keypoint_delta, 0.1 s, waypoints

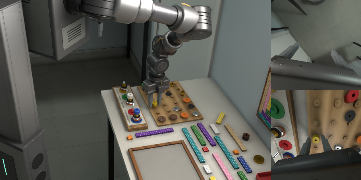R 119 978 1323, 0 100 0, 86 0 51, 35. L -201 840 1739, 0 100 0, -88 0 48, 110. Camera 1010, 2 57 82, 100 -3 0

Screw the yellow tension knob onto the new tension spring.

R500500500530500518470500482 L500501500
